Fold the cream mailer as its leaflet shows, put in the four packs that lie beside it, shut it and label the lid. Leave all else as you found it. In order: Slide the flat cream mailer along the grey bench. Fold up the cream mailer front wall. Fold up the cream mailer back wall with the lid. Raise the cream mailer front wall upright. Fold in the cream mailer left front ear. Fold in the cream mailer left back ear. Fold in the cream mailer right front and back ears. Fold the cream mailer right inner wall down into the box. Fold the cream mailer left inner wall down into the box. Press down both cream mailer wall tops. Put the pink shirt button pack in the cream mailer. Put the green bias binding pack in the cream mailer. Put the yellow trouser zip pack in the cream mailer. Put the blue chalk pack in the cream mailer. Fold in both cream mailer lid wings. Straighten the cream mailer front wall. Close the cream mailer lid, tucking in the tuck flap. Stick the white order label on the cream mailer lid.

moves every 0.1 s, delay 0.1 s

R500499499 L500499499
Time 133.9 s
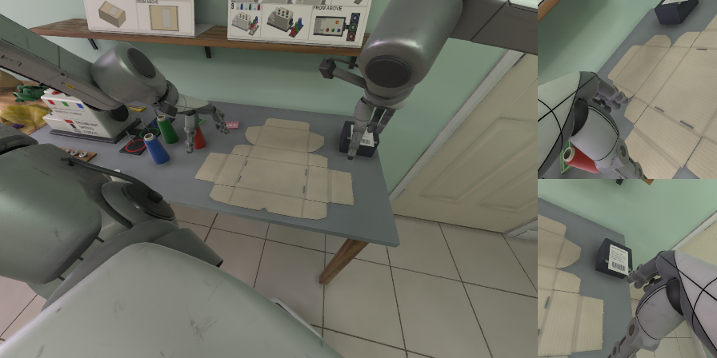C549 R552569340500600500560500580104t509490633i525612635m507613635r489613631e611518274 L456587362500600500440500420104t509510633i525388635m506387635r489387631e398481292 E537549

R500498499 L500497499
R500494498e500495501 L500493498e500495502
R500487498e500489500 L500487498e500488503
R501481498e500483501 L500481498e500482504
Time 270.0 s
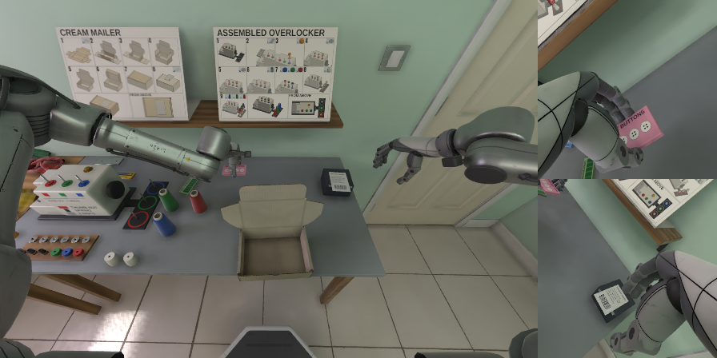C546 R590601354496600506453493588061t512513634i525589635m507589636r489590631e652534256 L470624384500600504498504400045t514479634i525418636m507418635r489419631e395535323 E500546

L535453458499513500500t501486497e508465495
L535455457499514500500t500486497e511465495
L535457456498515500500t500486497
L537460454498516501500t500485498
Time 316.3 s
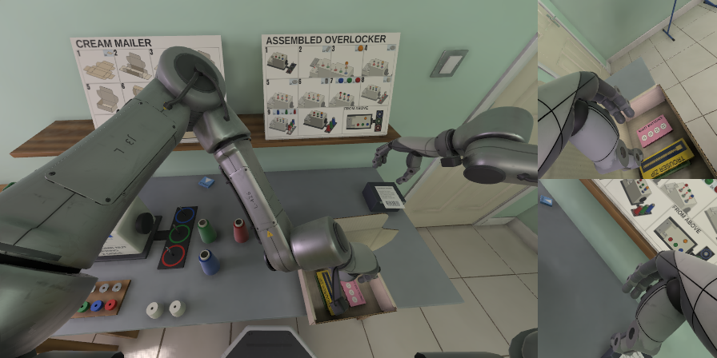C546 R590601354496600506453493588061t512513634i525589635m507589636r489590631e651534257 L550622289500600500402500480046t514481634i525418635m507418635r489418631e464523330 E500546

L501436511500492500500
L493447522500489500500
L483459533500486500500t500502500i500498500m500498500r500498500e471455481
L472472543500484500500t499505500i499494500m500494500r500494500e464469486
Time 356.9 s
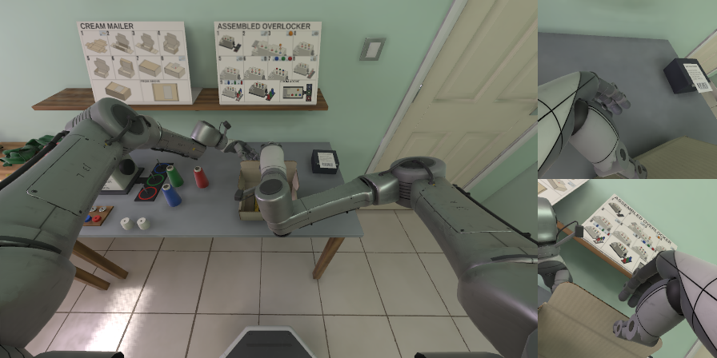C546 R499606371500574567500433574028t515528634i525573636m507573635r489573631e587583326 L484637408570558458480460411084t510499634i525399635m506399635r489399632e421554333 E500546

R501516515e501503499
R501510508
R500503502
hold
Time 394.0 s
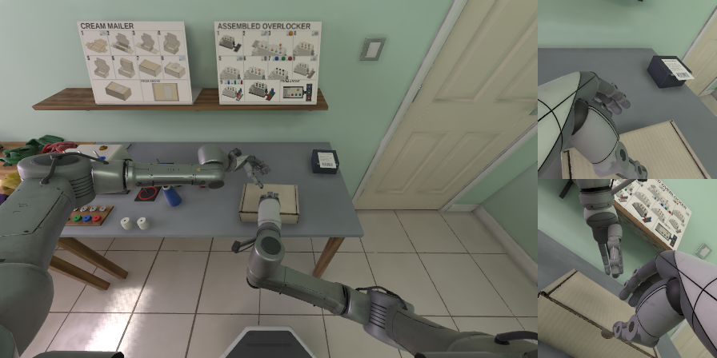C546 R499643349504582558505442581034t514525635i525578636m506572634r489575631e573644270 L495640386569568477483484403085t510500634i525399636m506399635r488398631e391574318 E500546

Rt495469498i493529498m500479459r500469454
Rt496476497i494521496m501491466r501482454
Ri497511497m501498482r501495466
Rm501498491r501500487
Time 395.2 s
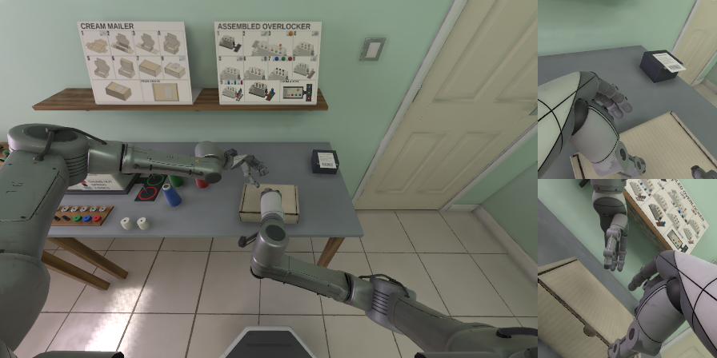C546 R505641354521583552484451586052t511504634i516597636m506547580r489544572e578639280 L491640386561574470468489406061t512488634i525411636m506412635r489412631e396556324 E500546

R522494519490487472500t502510500i500490500 L487497493507521508500t502490500i500511500m501511500r500511500
R526494523489484468500t502509500i500490500 L482497493508524509500t502491500i500511500m500511500r500506500
R531496526487479462500t502509500i500490500e530459541 L479498493510529510500t502491500i500506500m500505500r500505500
R537496529485475459500t501508500i500489500e535450542 L477498493512532512500t500499500m500501500r500504500
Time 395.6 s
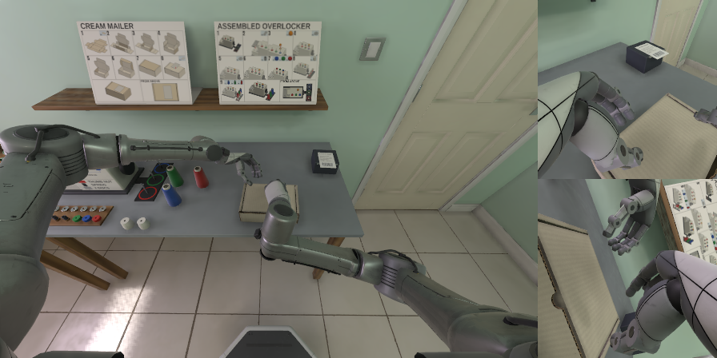C546 R514640362542577547454473585036t513515634i516586636m506547580r489544572e585630291 L484640385545582465446494416038t514478634i525424636m507424635r489423631e393562322 E500546

R540497530484472458500t501507500i500489500e537445538 L477498493512533512500t501487497i499509498m500505499
R541498530484470459500t501507500i500494500 L477498492512533512500t500500501i500501500m500502500
R542499529484467460500t501509500i500494500 L476498492512533512500t500499500i500501500m500501500
R543500529484465462500t500502500i500494499 L476498492511532512500t499503501i500496501
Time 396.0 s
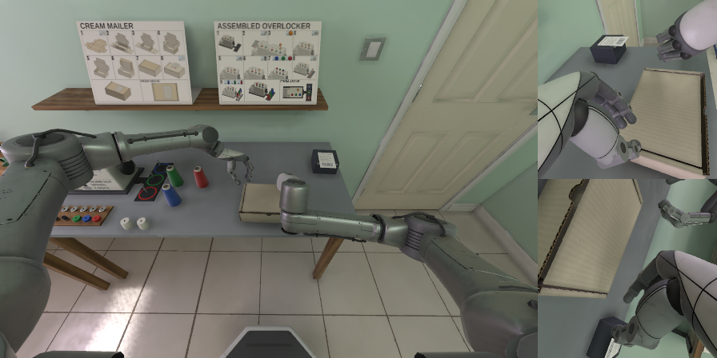C546 R530638375564554555425528560021t514524634i516574636m507547580r489544572e599608307 L473640382514593467415494448022t516468633i525431635m507429635r489427631e393564321 E500546

R544501529484464464500t501513497i502481495m500500498r500500498 L477499492510530512500e506494504
R544502529485463466500t500501500i500499500m500500501r500500499 L480499492510527511500e504494503
R545502529485461467500t500501500i500502501 L482499494509523509500e502494502
R544503528485461470500t500509498i501495499m500500499r500500499 L486500495506517506500
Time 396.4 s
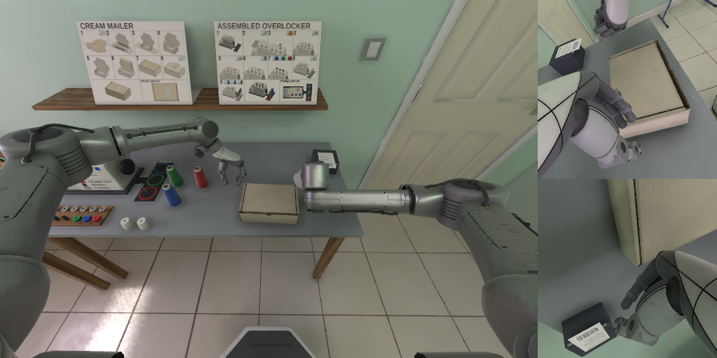C546 R548639388554535577436576510005t516534633i518561633m507547579r489544570e612585313 L463640380487598482402485487028t515472634i525428636m507427635r489427631e393561322 E500546

R542503526486463473500t500500501i499503500m500499500r500500501 L493500497503509504500
R538502525487465477500t500499501
R533503521489469481500m500500501
R524502515492476487500
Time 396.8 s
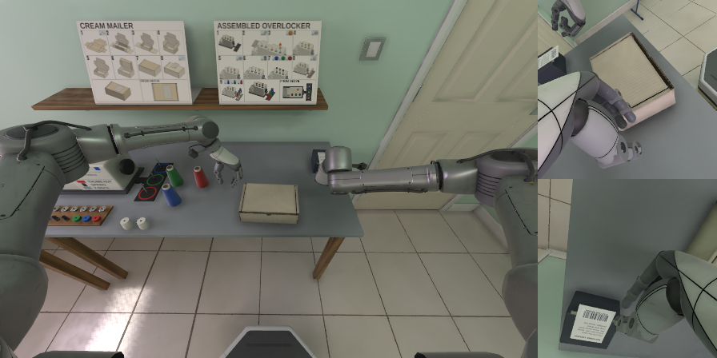C546 R564640401521536591478592469007t516534634i517566635m507547580r489544571e619565314 L459640379479597490402479501028t515472634i525428636m507427635r489427631e393560322 E500546

R512500507496488493500
hold
L499499498
hold
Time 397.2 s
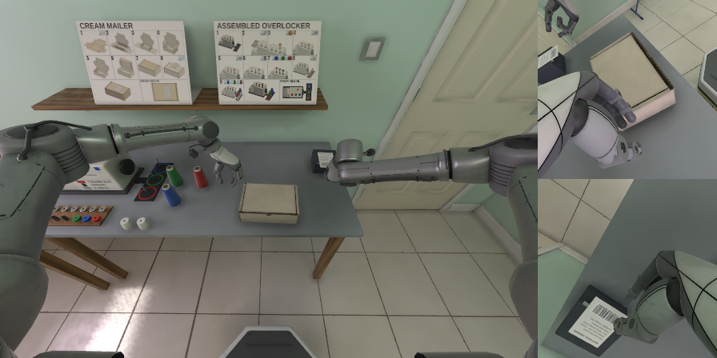C546 R570641405506540591497591460010t515532634i516568635m507547580r489544571e619559314 L459640379479597490402479501028t515472634i525428636m507427635r489427631e393560322 E500546

hold
hold
L499499500
hold
hold
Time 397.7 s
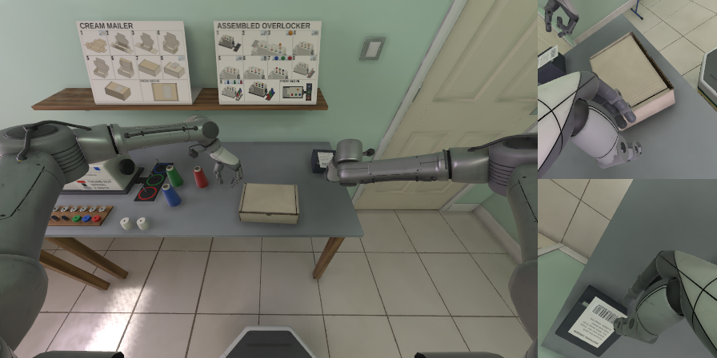C546 R570641405506541591497591460010t515532634i516568635m507547580r489544571e619560314 L458640379479597490402479501028t515472634i525428636m507427635r489427631e393560322 E500546

hold
R500510507
R501521516
R501525520
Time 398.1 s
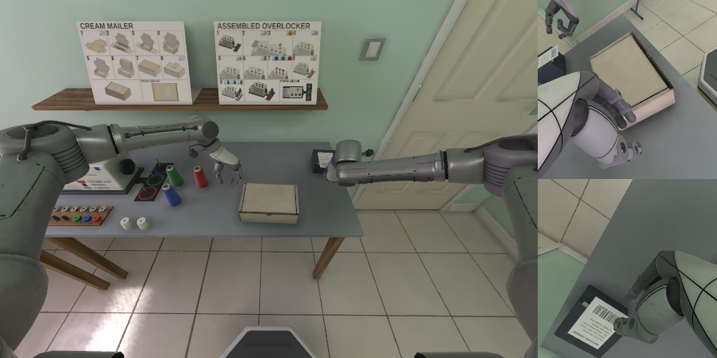C546 R570644407506541591497591459010t515532634i516568635m507547580r489544571e618561315 L458640379479597490402479501028t515472634i525428636m507427635r489427631e393560322 E500546

R501522519
R501517518
R501512516
R501507513
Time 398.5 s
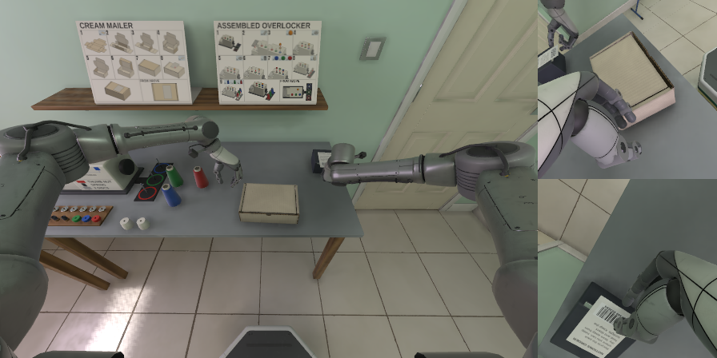C546 R570653416506541591497591459010t515532634i516568635m507547580r489544571e612567318 L458640379479597490402479501028t515472634i525428636m507427635r489427631e393560321 E500546

R501504509
R500501504
hold
R500499499
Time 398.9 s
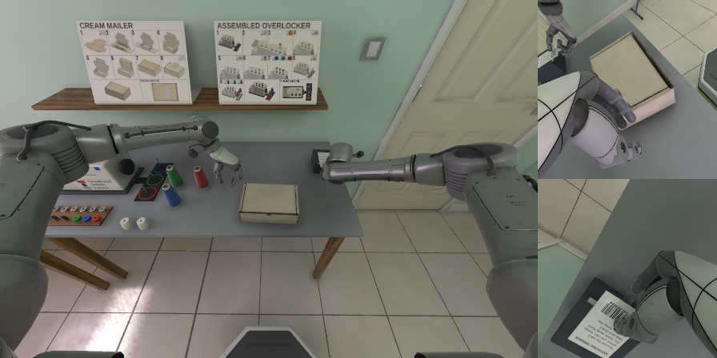C546 R571655419506541591497591460010t515532634i516568635m507547580r489544571e608570320 L458640379479597490402479501028t515472634i525428636m507427635r489427631e393560321 E500546

Rt501505500i500498501
Rt501506500i500497501
Rt501506500i501496500
Rt501505500i501493500
Rt501505500i501494500
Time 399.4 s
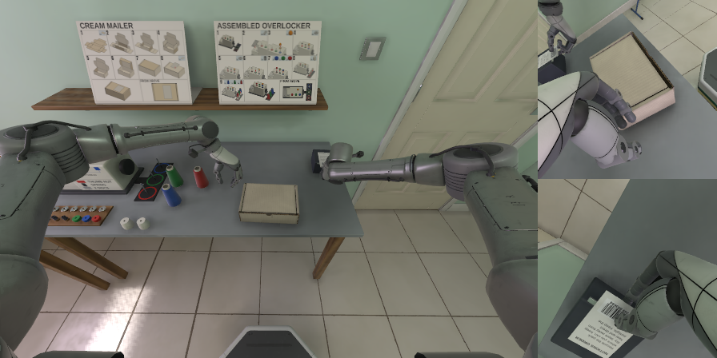C546 R571655419506541591497591460002t516538634i517565636m507547580r489544571e608570320 L458640379479597490402479501028t515472634i525428636m507427635r489427631e393560321 E500546

Rt501505500i501494500
Rt501505500i501493499
Rt501504500
Rt500503499
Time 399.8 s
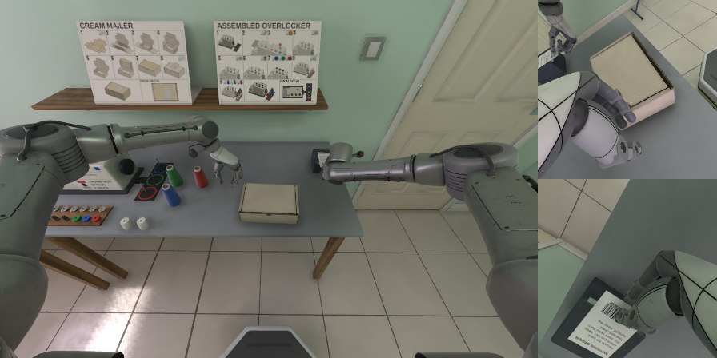C546 R571655419506540591497591460000t517543635i518558636m507547580r489544571e608570320 L458640379479597490402479501028t515472634i525428636m507427635r489427631e393560322 E500546

Rt501508497i501493497m500500497r500500497
Rt501512495i502489495
Rt501511496m500500496r500500497
Rt501512496m500500497r500500497
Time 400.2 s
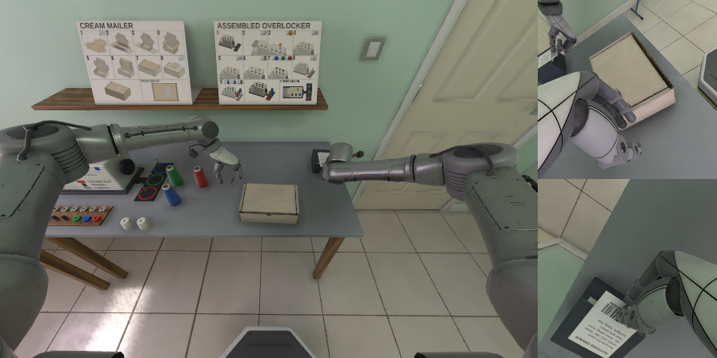C546 R571655419506540591497591460000t517544634i519556635m507547577r489544569e608570320 L458640379479597490402479501028t515472634i525428636m507427635r489427631e393560321 E500546

R500496498t501511496i501490497m500500497r500500497
R500491497t501511496m500500497r500500497
R500486496t501511496m500500497r500500497
R499482494
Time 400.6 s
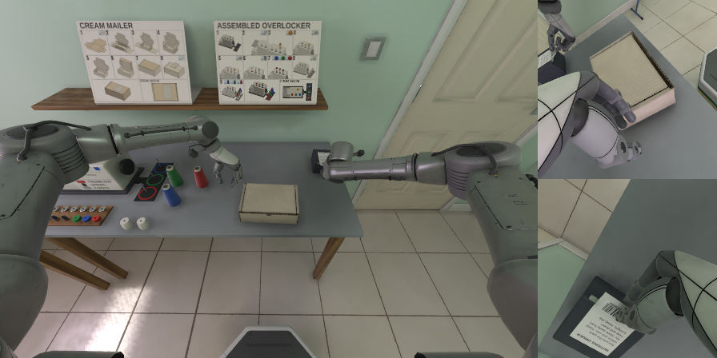C546 R571652419506540591497591460000t517544634i518556635m507547573r489544565e609568320 L458640379479597490402479501028t515472634i525428636m507427635r489427631e393560321 E500546

R499479491t501511496m500500497r500501497
R499477489t501511496m500500497
R499476486t501511496m500500497r500501498
R498475481t501511496i502490496m500501498r500501498
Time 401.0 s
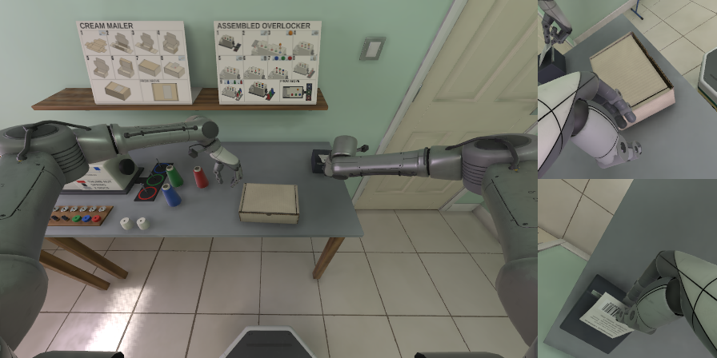C546 R570644416506540591497592460000t517544634i518556635m507547570r489545562e612563319 L458640379479597490402479501028t515472634i525428636m507427635r489427631e393560322 E500546

R498477475t501511496m500501498
R498479470t501511496r500502499
R487484467t501511496
R469491467t500511496
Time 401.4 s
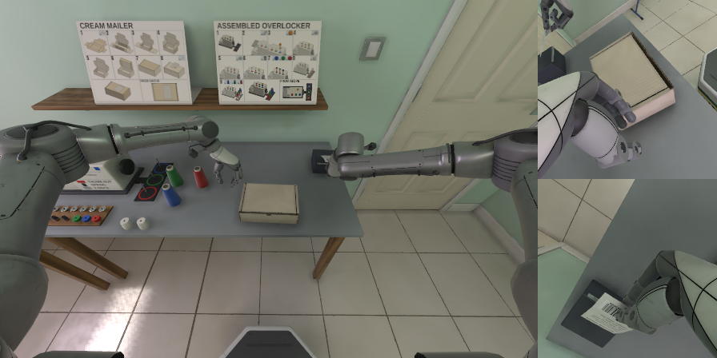C546 R569635405506540591497591460000t518544634i518556635m507548568r489546560e619557314 L458640379479597490402479501028t515472634i525428636m507427635r489427631e393560322 E500546

R454496468499499500500t500511496e486502511
R449498469t500511496e480505515
R449498469t500511496e476507517
R450498469t500511496
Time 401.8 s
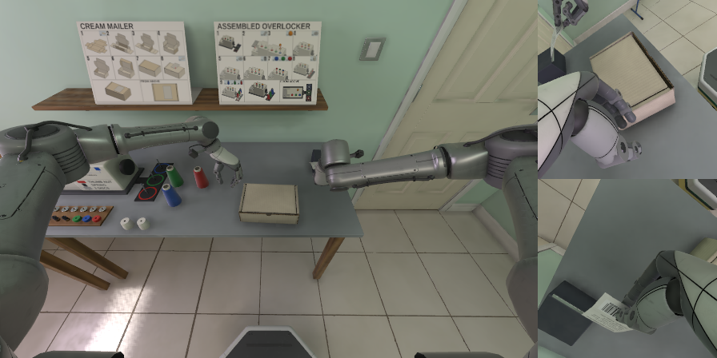C546 R551634392505541591498591459000t518544634i518556635m507548568r489547560e617557316 L458640379479597490402479501028t515472634i525428636m507427635r489427631e393560322 E500546

R451498469t500511496
R452498470500499500500t500511496
R453498470t500511496
R452499469t500511496
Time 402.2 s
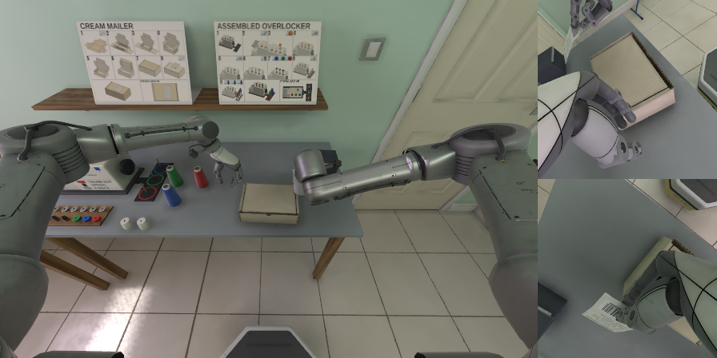C546 R529633378505541591498591459000t518544634i518556635m507548568r489547560e603561325 L458640379479597490402479501028t515472634i525428636m507427635r489427631e393560322 E500546

R453501469t500511496
R456503471t500511496
R463507476t500511496
R471513481500499500500t500511496
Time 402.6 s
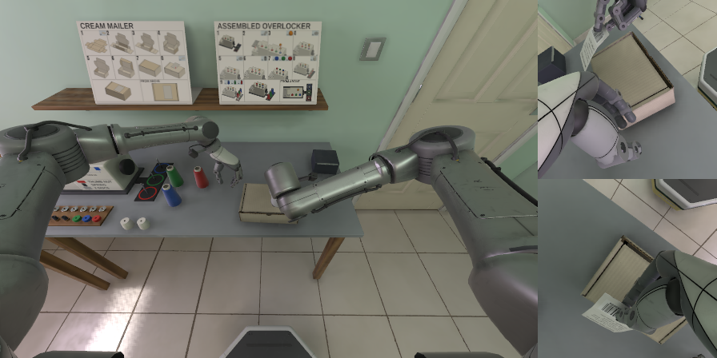C546 R512634367505541591498591459000t518544634i518556635m507548568r489547560e591565329 L459640379479597490402479501028t515472634i525428636m507427635r489427631e393560322 E500546

R482513487t500511496
R493507493t500511496
Rt500511496
R501499499t500511496
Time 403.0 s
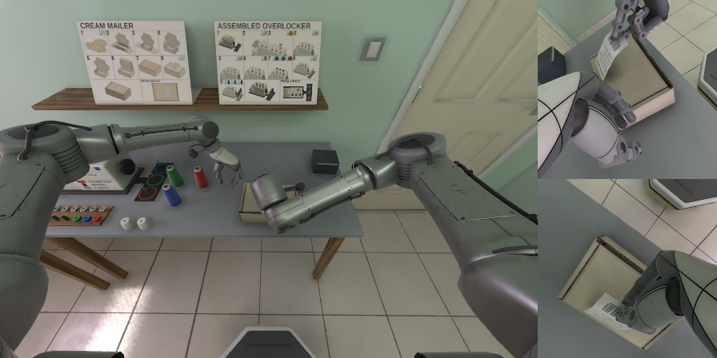C546 R506639363504541591499591459000t518544634i518556635m507548568r489547560e583571331 L459640379479597490402479501028t515472634i525428636m507427635r489427631e393560322 E500546

Rt500511496
R500501500t500511496 L512500500
R500505500500501500500t500511496 L531502502
R500508501t500511496 L547503503
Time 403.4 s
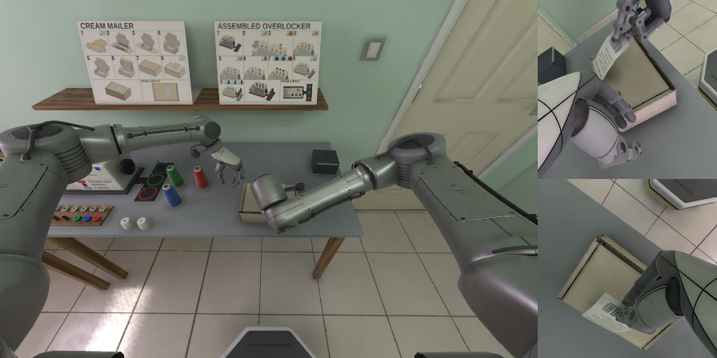C546 R506639363504541591499591459000t518544634i518556635m507548568r489547560e583571331 L462640380479597490402479501028t515472634i525428636m507427635r489427631e394560322 E500546

R501509501501501501500t500511496 L552503504500500500500e539507517
R501509500501501501500t500511496 L552503503e542506517
R500508500500501500500t500511496 L551504503e542507514
R499506500500501500500t500511496 L549505501e542509512
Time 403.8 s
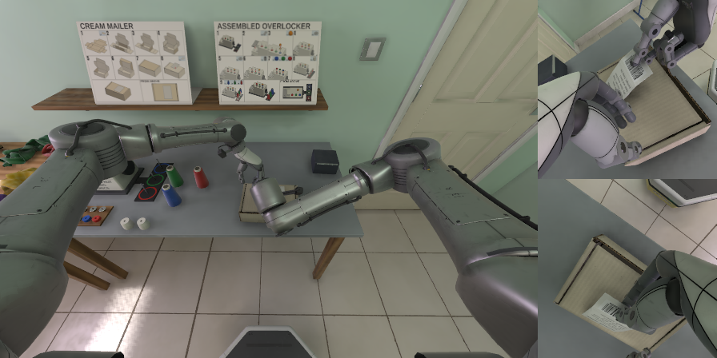C546 R505643364506541591497591459000t518544634i518556635m507548568r489547560e581574330 L483642382479597489402479501028t515472634i525428636m507427635r489427631e408563329 E500546

Rt500511496 L547507499e540510509
Rt500511496 L537506498e531508505
R500499499t500511496 L519504498
Rt500511496
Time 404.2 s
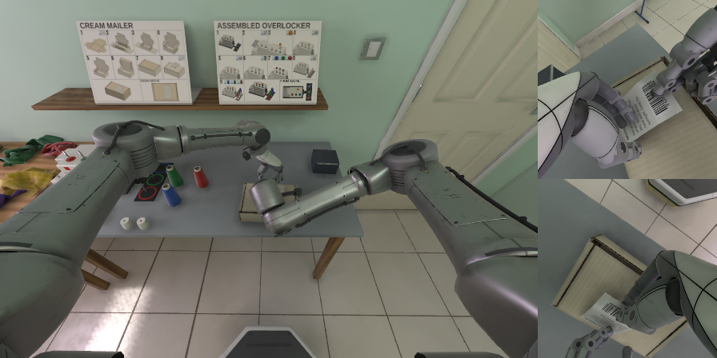C546 R505644364506541591497591459000t518544634i518556635m507548568r489547560e580575330 L500645382479597489402479501028t515472634i525428636m507427635r489427631e424565333 E500546

Rt501511496
Rt501511496
Rt501511496
Rt501514494i502486494m500500501r500499501 L501500498
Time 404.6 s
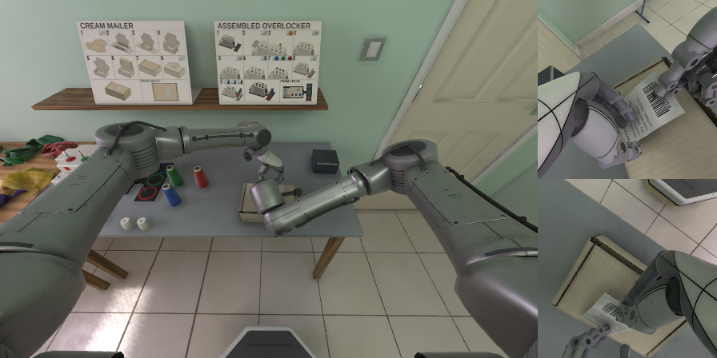C546 R505644364506541591497591459000t518544634i518556635m507548568r489547560e581575330 L500645382479597490402479501028t515472634i525428636m507427635r489427631e425566333 E500546

Rt503526488i505474487m500500502 L503507498
Rt505538479i508463477m500500501 L505515498
Rt505538479 L504514499
Rt505538479i508464477m500500499 L501509499
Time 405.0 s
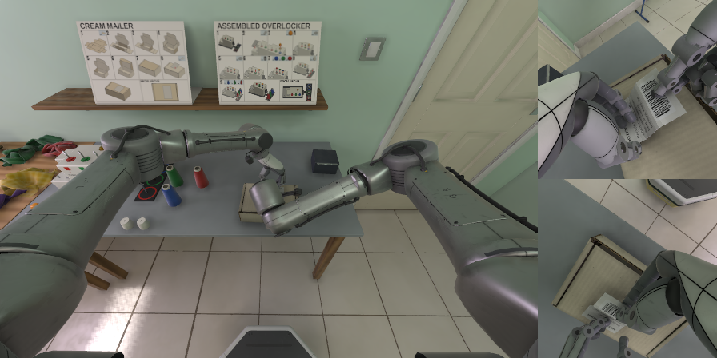C546 R505644364506541591497591459000t518545634i518555635m507548569r489546561e581575330 L501650382479597490402479501028t515472634i525428636m507427635r489427631e426568333 E500546

Rt505538479r500500499 L500506498
Rt504537478 L500506498
Rt504537478i508463476
Rt503529485i506471484
